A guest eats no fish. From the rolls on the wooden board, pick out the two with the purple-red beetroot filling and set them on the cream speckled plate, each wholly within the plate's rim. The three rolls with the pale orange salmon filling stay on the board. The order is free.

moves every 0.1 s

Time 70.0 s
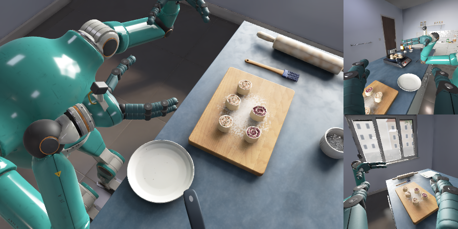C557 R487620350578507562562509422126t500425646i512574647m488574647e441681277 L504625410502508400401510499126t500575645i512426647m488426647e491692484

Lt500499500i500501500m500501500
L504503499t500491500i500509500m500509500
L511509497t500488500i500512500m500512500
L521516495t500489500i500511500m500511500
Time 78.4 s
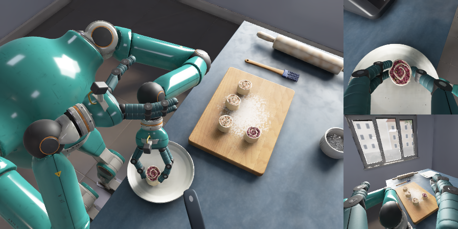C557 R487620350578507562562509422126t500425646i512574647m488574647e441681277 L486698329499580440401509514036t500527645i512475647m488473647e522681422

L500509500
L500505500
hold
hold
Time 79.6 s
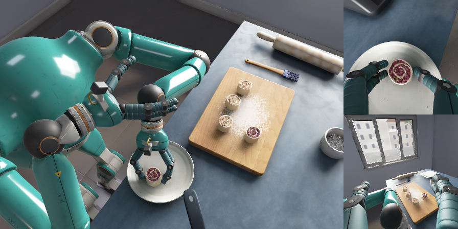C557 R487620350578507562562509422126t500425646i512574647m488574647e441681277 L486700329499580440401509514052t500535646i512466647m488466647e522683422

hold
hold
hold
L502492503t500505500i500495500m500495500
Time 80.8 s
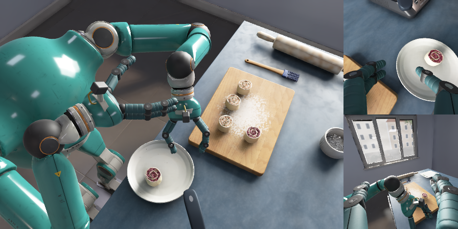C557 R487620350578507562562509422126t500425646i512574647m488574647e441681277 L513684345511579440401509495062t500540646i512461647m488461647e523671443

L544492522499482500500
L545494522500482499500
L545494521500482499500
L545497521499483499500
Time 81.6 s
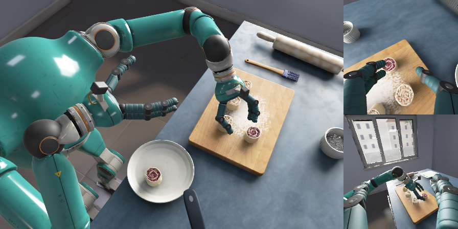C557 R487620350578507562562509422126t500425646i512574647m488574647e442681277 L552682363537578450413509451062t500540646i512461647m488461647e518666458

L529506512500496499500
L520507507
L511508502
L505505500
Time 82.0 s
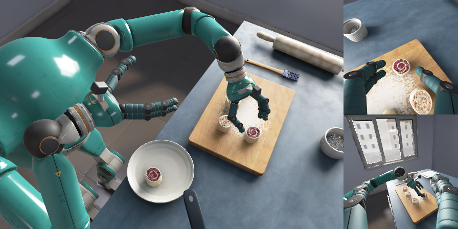C557 R487620350578507562562509422126t500425646i512574647m488574647e442681277 L560685365538578451414509449062t500540646i512461647m488461647e518667460

hold
L500500500
hold
L500502499
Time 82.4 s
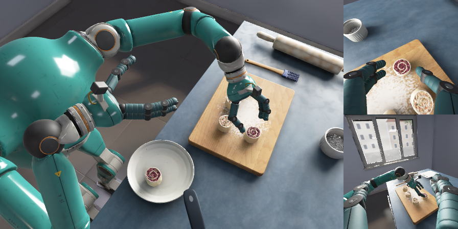C557 R487620350578507562562509422126t500425646i512574647m488574647e442681277 L560685365538578451414510449062t500540646i512461647m488461647e518667460

L502508496
L504515494
L505520493499500500500
L505521493
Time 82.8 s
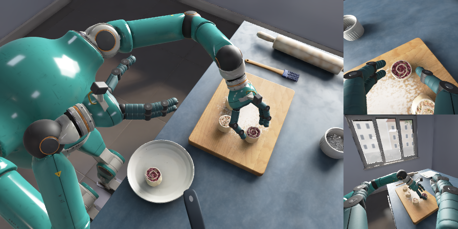C557 R487620350578507562562509422126t500425646i512574647m488574647e442681277 L562692362538578450414509449062t500540646i512461647m488461647e518671458

L503516495
L502510497
L501506499
L500502500
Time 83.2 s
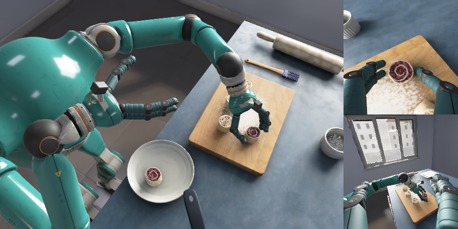C557 R487620350578507562562509422126t500425646i512574647m488574647e442681277 L563696361538578450414509449062t500540646i512461647m488461647e518673458

hold
hold
L500500501t500496500i500504500m500504500
Lt500488500i500512500m500512500
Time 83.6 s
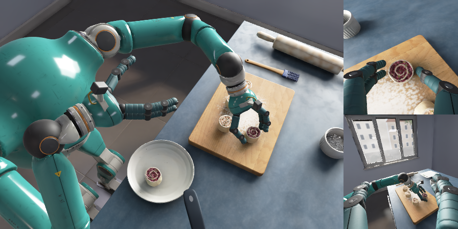C557 R487620350578507562562509422126t500425646i512574647m488574647e442681277 L563696361538578450415509449058t500538646i512463647m488463647e518673458

L499500500t500488500i500512500m500512500
Lt500498500i500502500m500502500
Lt500494499i500505499m500505499
Lt500498499i500502499m500502499
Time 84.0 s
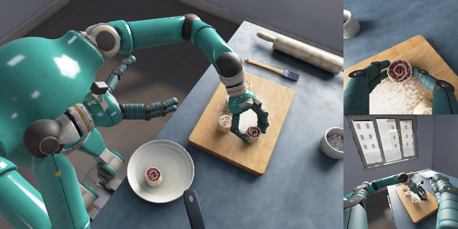C557 R487620350578507562562509422126t500425646i512574647m488574647e442681277 L562696361538578450414509449042t500530646i512471647m488470647e518673458

Lt500494499i500505499m500505499
Lt500493498i500506499m500506499
L500499500i500505499
L498492499t500494499
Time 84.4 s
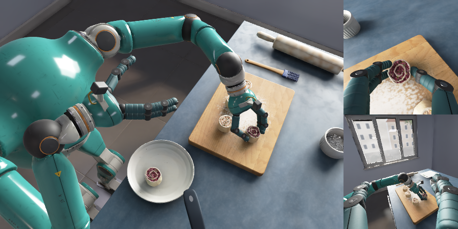C557 R487620350578507562562509422126t500425646i512574647m488574647e442681277 L562695361538578450414509449037t500527645i512474646m488472646e518673458

L493484498i500504499m500505499
L482479494t500495499
L470480490500502500500t500495499m500506499
L460486487501508500500i500504500
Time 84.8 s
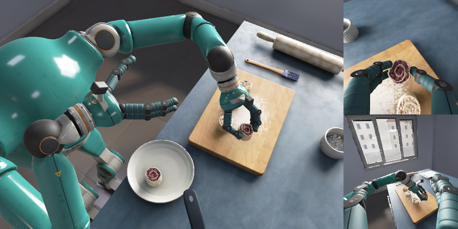C557 R487620350578507562562509422126t500425646i512574647m488574647e442681277 L552687358537578449413510451035t500526645i512475646m488473646e519670456

L455492485501513500500
L455497485501516501500t500494499
L457499486501518501500
L459500486501518501500t500495499
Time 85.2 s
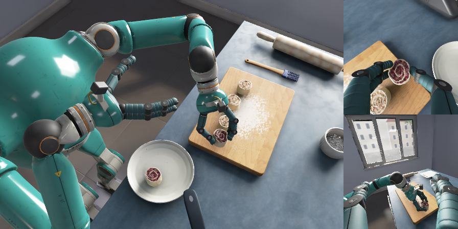C557 R487620350578507562562509422126t500425646i512574647m488574647e442681277 L533686352524579443404510474034t500525645i512476646m488473646e520670454

L461501486501518500500t500496499
L460502486501518500500t500497500i500502500m500504500e503508486
L459502486501518501500t500498500i500501500m500503500
L459503486501517501500
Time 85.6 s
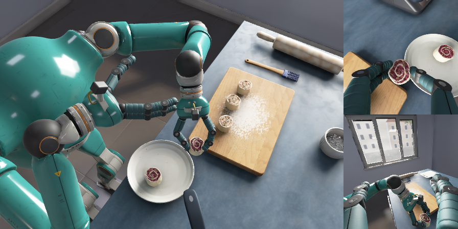C557 R487620350578507562562509422126t500425646i512574647m488574647e441681277 L514687346507580440401510501035t500527646i512476647m488473647e521673448

L458505486501515501500t500498499
L463506487500510500500
L470508490500505500500i500501500m500503500
L481509494
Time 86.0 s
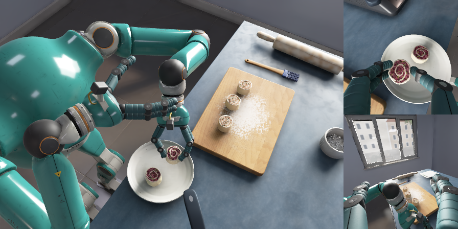C557 R487620350578507562562509422126t500425646i512574647m488574647e441681277 L499690341500580440402510514037t500527645i512476647m488472647e523676440

L489509497m500504499
hold
L499502499
Lm500503499
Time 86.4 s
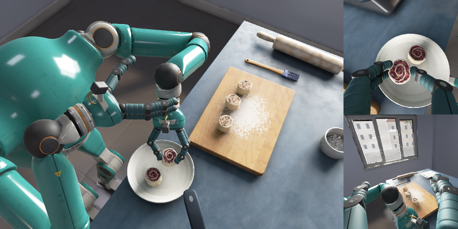C557 R487620350578507562562509422126t500425646i512574647m488574647e441681277 L497692341500580440401510514036t500528645i512475647m488473647e523677438

L500500500500501500500
hold
L500499500500500500500t500496499i500502499m500504499
L500500500
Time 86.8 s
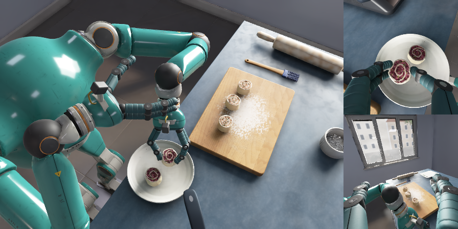C557 R487620350578507562562509422126t500425646i512574647m488574647e441681277 L497692341499580440402510514036t500527645i512476647m488473647e523677438

L500501500
L500507500t500495499
L500514500i500503499
L500516500m500505499
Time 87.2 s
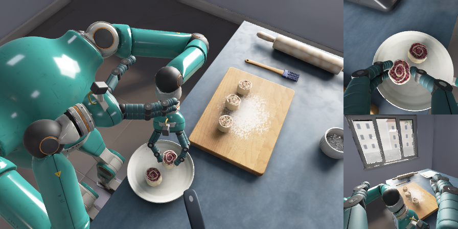C557 R487620350578507562562509422126t500425646i512574647m488574647e441681277 L497696341499580440402510514035t500527645i512476646m488473647e522679439

L500514500i500502500m500504499
L500511500
L500508500
Lt500497500
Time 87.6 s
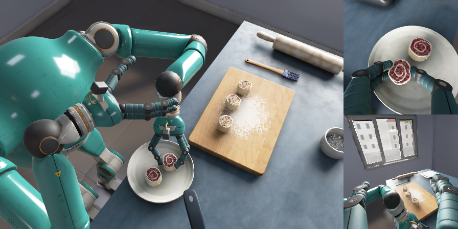C557 R487620350578507562562509422126t500425646i512574647m488574647e441681277 L497700341499580440402510514035t500527645i512476647m488473647e521682441

Li500502500
Lm500503500
Li500501500
Lt500497499
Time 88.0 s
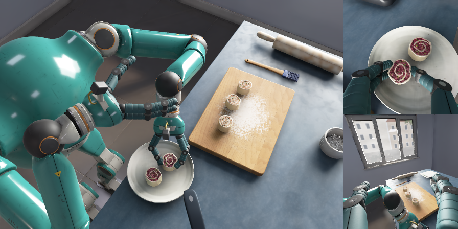C557 R487620350578507562562509422126t500425646i512574647m488574647e441681277 L497700341499580440402510514036t500527646i512475647m488472647e521682441

Lt500500499i500499499m500501499
Lt500504500i500494500m500497500
Lt500507500i500492500m500494500
Lt500506500i500493500m500494500
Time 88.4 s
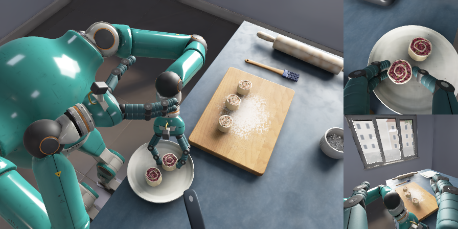C557 R487620350578507562562509422126t500425646i512574647m488574647e441681277 L497700341499580440402510514047t500532646i512469647m488469647e521682441

hold
Lm500498500
hold
hold
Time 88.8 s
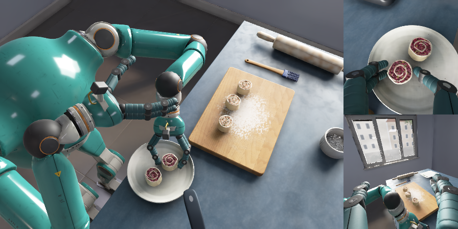C557 R487620350578507562562509422126t500425646i512574647m488574647e441681277 L497700341499580440402510514052t500535646i512466647m488466647e521682441

hold
L500491502t500508500i500492500m500492500
L500481505t500517500i500483500m500484500
L501471507500498500500m500485500
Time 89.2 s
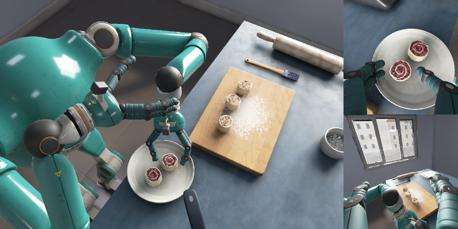C557 R487620350578507562562509422126t500425646i512574647m488574647e441681277 L498694342500580440401510514073t500546646i512456647m488456647e521679441

L502465507499495500500
L502466507498490500500
L502471506498485500500
L502475505498483500500
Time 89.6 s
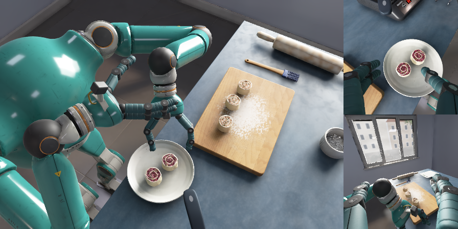C557 R487620350578507562562509422126t500425646i512574647m488574647e441681277 L499680345510578439401510496085t500552646i512450647m488450647e524671439

L503477504497483500500
L503479504497484500500
L503481503498486500500
L503484503499489500500
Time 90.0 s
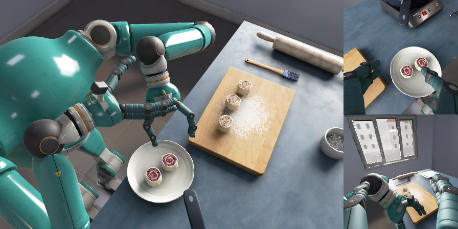C557 R487620350578507562562509422126t500425646i512574647m488574647e441681277 L501672347524576440404510473085t500552646i512450647m488450647e525663435

L503487502499493500500
L502492501
L501497500500499500500
L500500500
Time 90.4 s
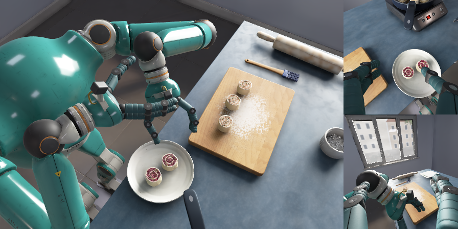C557 R487620350578507562562509422126t500425646i512574647m488574647e441681277 L501669347527576441405509469085t500552646i512450647m488450647e526660434

hold
hold
hold
hold
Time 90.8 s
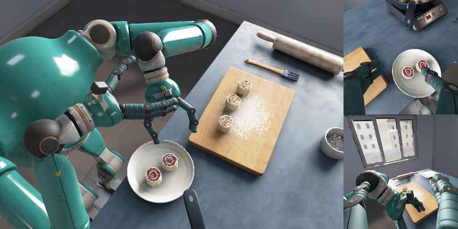C557 R487620350578507562562509422126t500425646i512574647m488574647e441681277 L501669347527576441405510469085t500552646i512450647m488450647e526660433

hold
hold
hold
hold
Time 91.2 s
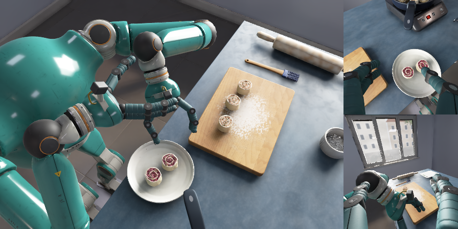C557 R487620350578507562562509422126t500425646i512574647m488574647e441681277 L501669347527576441405510469085t500552646i512450647m488450647e526660433

hold
hold
hold
hold
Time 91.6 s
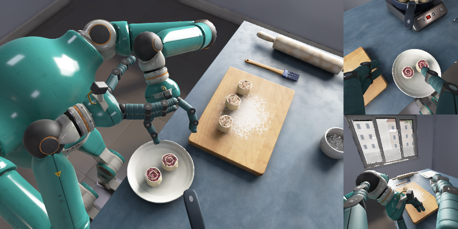C557 R487620350578507562562509422126t500425646i512574647m488574647e441681277 L501669347527576441405510469085t500552646i512450647m488450647e526660433

done
